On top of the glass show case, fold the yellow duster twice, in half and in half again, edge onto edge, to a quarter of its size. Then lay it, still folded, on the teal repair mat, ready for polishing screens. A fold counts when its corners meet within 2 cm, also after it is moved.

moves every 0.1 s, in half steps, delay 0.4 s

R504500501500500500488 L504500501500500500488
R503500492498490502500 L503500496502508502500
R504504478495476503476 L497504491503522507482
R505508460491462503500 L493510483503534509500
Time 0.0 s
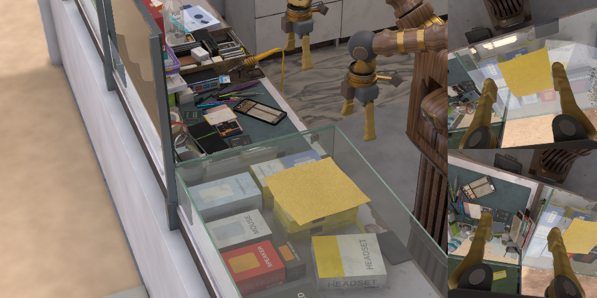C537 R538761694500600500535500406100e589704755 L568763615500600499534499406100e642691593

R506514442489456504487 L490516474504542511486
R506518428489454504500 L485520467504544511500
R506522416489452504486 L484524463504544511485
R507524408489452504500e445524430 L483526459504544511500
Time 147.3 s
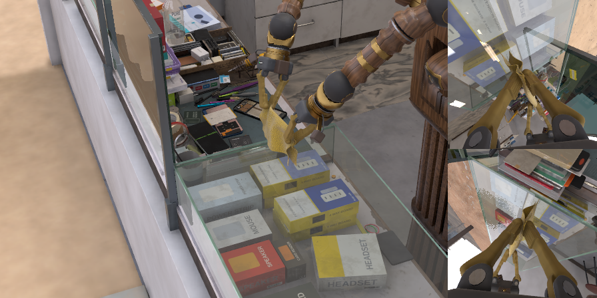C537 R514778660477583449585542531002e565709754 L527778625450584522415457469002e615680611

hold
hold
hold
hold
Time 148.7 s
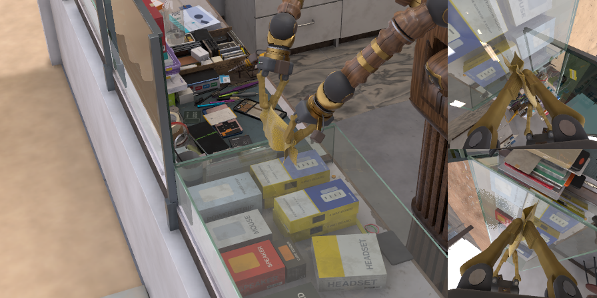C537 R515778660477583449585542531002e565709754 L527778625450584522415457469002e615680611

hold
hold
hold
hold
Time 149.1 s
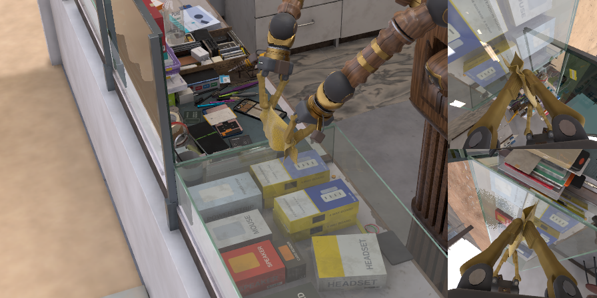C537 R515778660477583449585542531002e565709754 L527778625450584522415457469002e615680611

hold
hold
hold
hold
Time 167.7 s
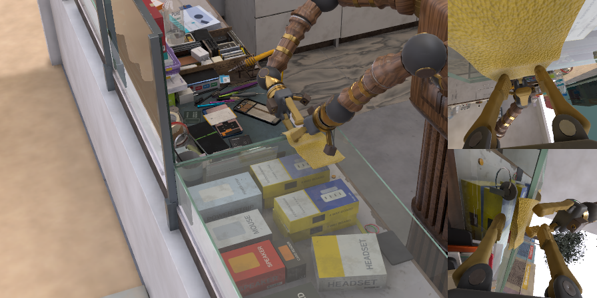C537 R537804670534524409508403477060e567746763 L539801663464574556415500447045e602703600

R501500508500500500472
R501504506
R501502504
R503498505
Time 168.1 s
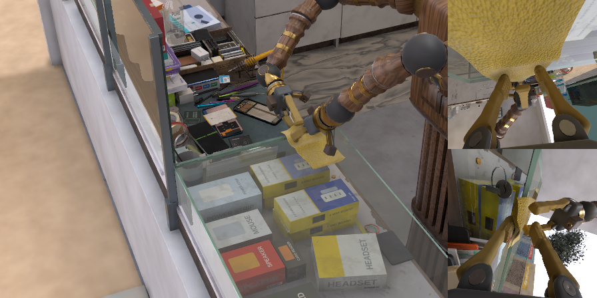C537 R537802670534524409508403477017e567745764 L539801663464574556415500447045e602703600

hold
R504496503
hold
hold
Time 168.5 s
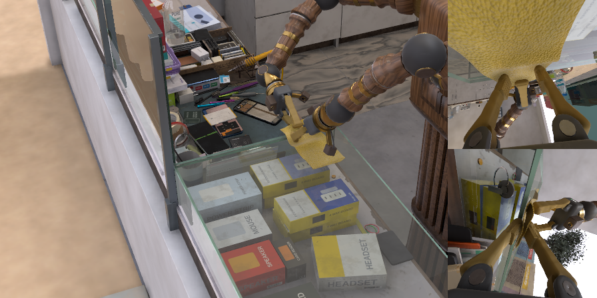C537 R536803671534524409508403477002e567745764 L539801663464574557415500447045e602703600

L508480487496500497500
R504496503502500500500 L511458473494504497500
R504488503513500506500 L515434448492506497500
R504478503529500511500 L521428424490506496500e530436529
R504462501538500515500 L525432401491506494500e531446507
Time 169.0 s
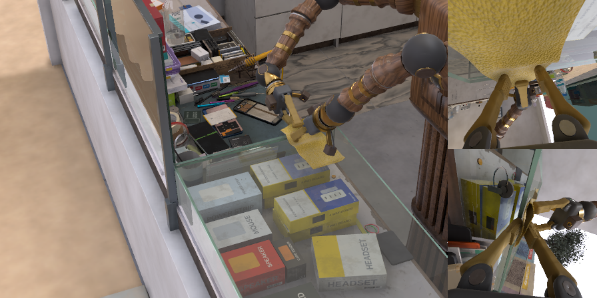C537 R536802671534524409508403477002e567745764 L539801663464574557415500447045e602703600

R504448499544500518500 L528444385491506494500
R504434499544500518500 L529458379491506494500
R504422499546500518500 L530470381491506494500
R505416497546500518500 L530482394491508494500
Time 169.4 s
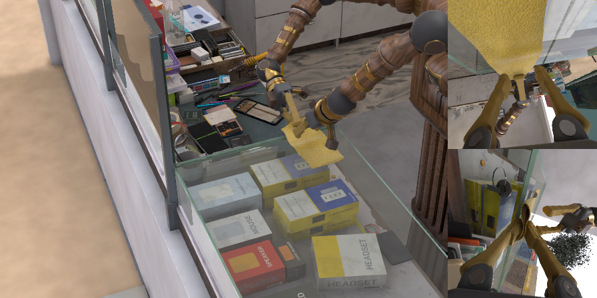C537 R536801671533532411511405469002e567742765 L541791654467577554414499450045e607692605

R505412497546500518500 L528490407491508494500
R505412497546500518500e495392444 L525496427491508494500e488518488
R504410499546500518500 L519500446491506494500
R504410501546500518500 L514500468
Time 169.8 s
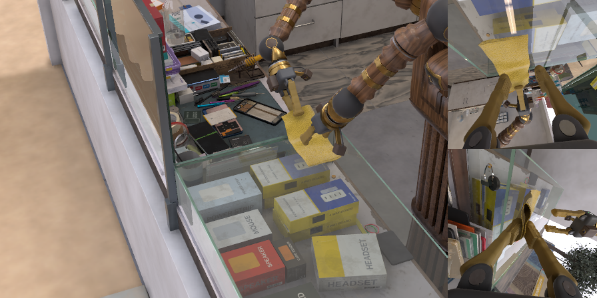C537 R537791671529556422519417448002e568727767 L544784635472581551412499453045e614683602

R502410502546500518500
R501412506544500518500
R500418510544500518500
R499428516544500518500
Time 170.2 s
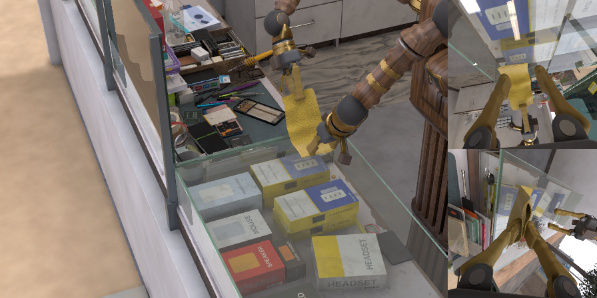C537 R537777670523575439526434429002e569708762 L547784624476584548410499457045e616680599

R499440520546500518500
R496454522546500518500
R494466523544502518500
R497478518530502513500
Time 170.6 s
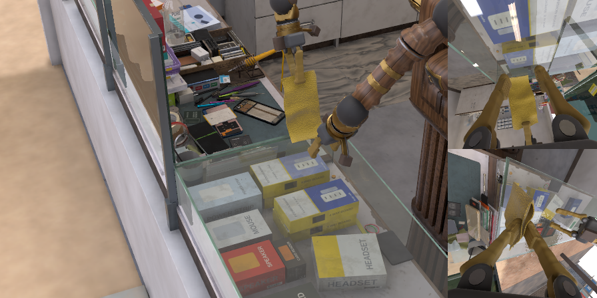C537 R536763671515590459531456416002e574690754 L548784622477585548410500457045e616680599

hold
R501494506508500503500
hold
hold
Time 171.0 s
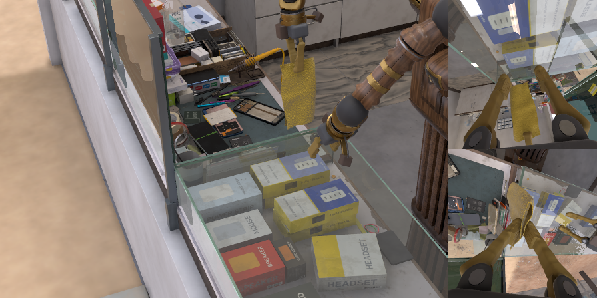C537 R535756674507598482534481408002e580678743 L548784622477585548410500457045e616680599

hold
hold
hold
R506500503 L502498498
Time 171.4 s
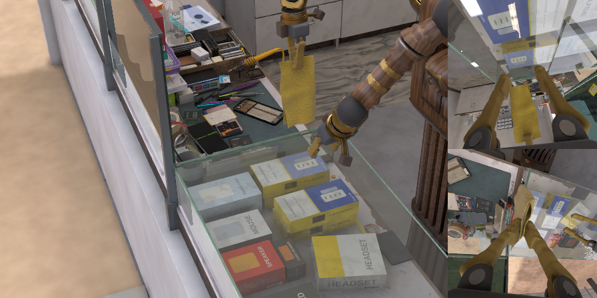C537 R535755674505599487534486407002e581675740 L548784622477585548410500457045e616680599

hold
hold
R504500503
hold
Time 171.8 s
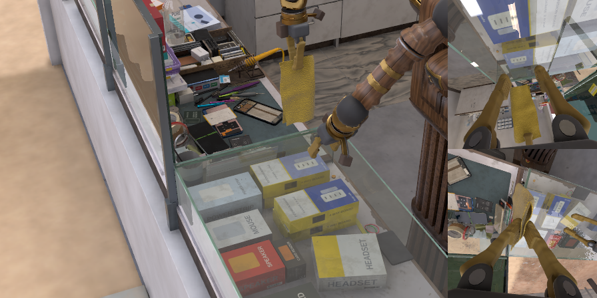C537 R535755674505599487534486407002e581675740 L548784622477585548410500457045e616680599

hold
hold
hold
hold
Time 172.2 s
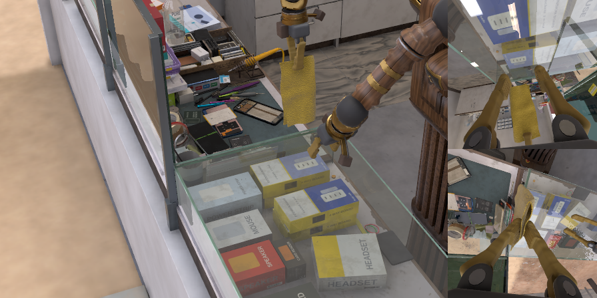C537 R535756675505599487534486407002e581675740 L548784622477585548410500457045e616680599

hold
hold
hold
hold
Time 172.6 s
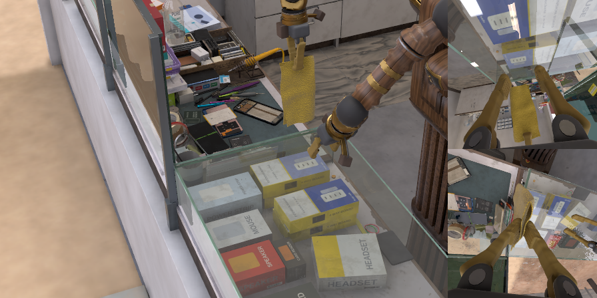C537 R535756675505599487534486407002e581675740 L548784622477585548410500457045e616680599

hold
hold
hold
hold
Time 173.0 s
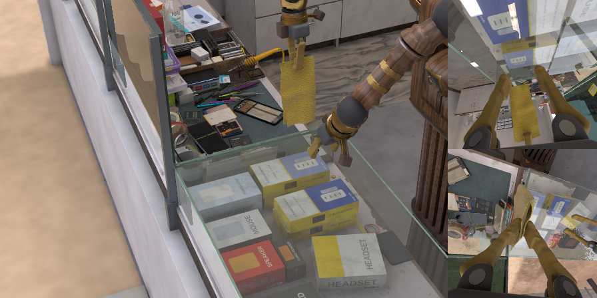C537 R535756675505599487534486407002e581675740 L548784622477585548410500457045e616680599

hold
R504502501502500500500
R504526503511500504500e469522458
R504550501521500508500
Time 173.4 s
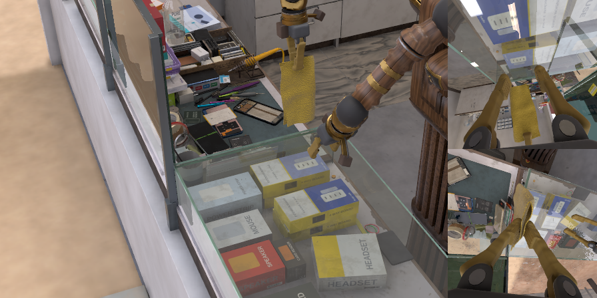C537 R535756675505599487534486407002e581675740 L548784622477585548410500457045e616680599

R511556482532500514500
R519544459536500516500
R531528434536500516500
R536520419532500514500
R539524411525500510500
